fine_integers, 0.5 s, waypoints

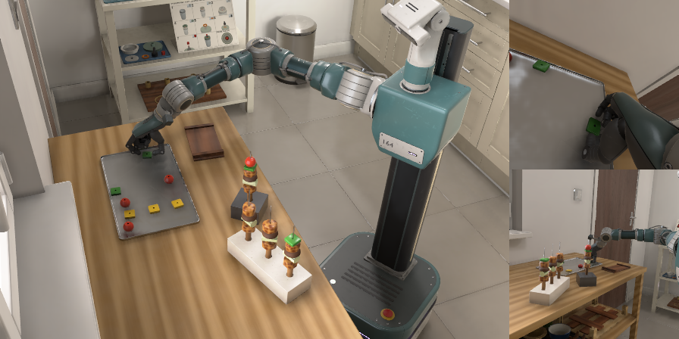R 481 -626 767, 9 8 -99, 63 -78 0, 21, tips 17 22 107, 17 72 108, 6 43 74, -10 40 66, -21 39 59. Base. Camera 1335 469 1820, -61 -48 -63, -63 78 2
48084,-62606,76735,-29170,-10327,-1695,2117,1710,2158,10658,1660,7206,10783,608,4343,7388,-1002,4026,6597,-2095,3890,5942,0,0,0

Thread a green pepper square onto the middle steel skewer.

48096,-62581,76170,-29178,-10342,-1709,1973,1707,2406,10658,1709,6958,10784,610,4337,7380,-1012,4122,6539,-2098,3900,5897,1,7,8
